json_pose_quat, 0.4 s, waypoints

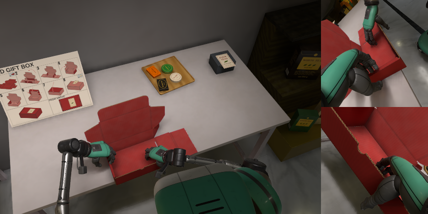R 455 -116 14, 4 1 -100, 98 20 5, 92, tips 16 -8 124, 20 95 125, 4 103 124, -12 95 122, -28 96 106. L 552 81 100, 1 0 -100, 19 98 1, 30, tips 15 -24 124, 21 -69 125, 4 -69 125, -12 -70 122, -27 -72 109. Base. Camera -18 216 1174, 50 -37 -78, -59 -81 1
{"right": {"position": [0.455, -0.116, 0.014], "rotation": [0.013, 0.632, 0.774, 0.019], "gripper": 0.092, "thumb": [0.016, -0.008, 0.124], "index": [0.020, 0.095, 0.125], "middle": [0.004, 0.103, 0.124], "ring": [-0.012, 0.095, 0.122], "little": [-0.028, 0.096, 0.106]}, "left": {"position": [0.552, 0.081, 0.100], "rotation": [0.003, 0.094, 0.996, 0.003], "gripper": 0.030, "thumb": [0.015, -0.024, 0.124], "index": [0.021, -0.069, 0.125], "middle": [0.004, -0.069, 0.125], "ring": [-0.012, -0.070, 0.122], "little": [-0.027, -0.072, 0.109]}, "base": [0.000, 0.000, 0.000]}

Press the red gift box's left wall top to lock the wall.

{"right": {"position": [0.454, -0.117, -0.003], "rotation": [-0.005, 0.631, 0.776, -0.003], "thumb": [0.015, -0.007, 0.125], "index": [0.021, 0.097, 0.126], "middle": [0.004, 0.101, 0.125], "little": [-0.028, 0.096, 0.107]}, "left": {"position": [0.556, 0.082, 0.078], "rotation": [0.001, 0.094, 0.996, -0.001], "little": [-0.028, -0.072, 0.109]}}
